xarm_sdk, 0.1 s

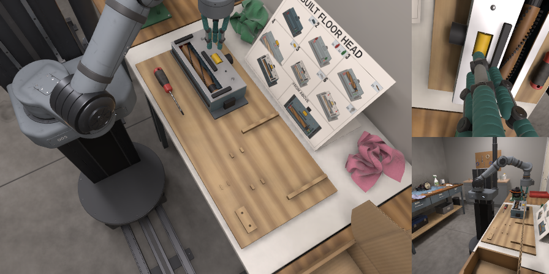R 43 497 141, 0 0 -100, 84 -54 0, 22. Base. Camera 652 127 894, -39 22 -89, 49 87 0
arm.set_servo_cartesian([42.6, 496.6, 141.4, 179.7, 0.0, 57.5])
arm.set_gripper_position(146)
base.move(0.0, 0.0, 0.0)

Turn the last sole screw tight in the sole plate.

arm.set_servo_cartesian([57.5, 496.7, 143.0, 179.8, 0.0, 83.0])
base.move(-0.1, 0.0, 0.0)
